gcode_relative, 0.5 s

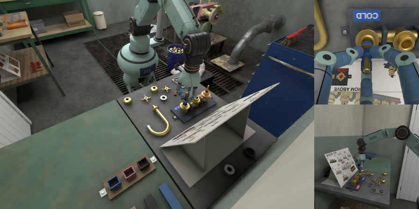R 579 -120 117, 1 -1 -100, 51 86 0, 11, tips 0 -14 146, 12 7 146, -12 7 146. Base. Camera 920 -522 600, -57 39 -72, 57 82 0

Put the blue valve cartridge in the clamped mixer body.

G91 G1 X1.0 Y0.3 Z-12.0 A0.2 B0.7 C0.0 S0.0
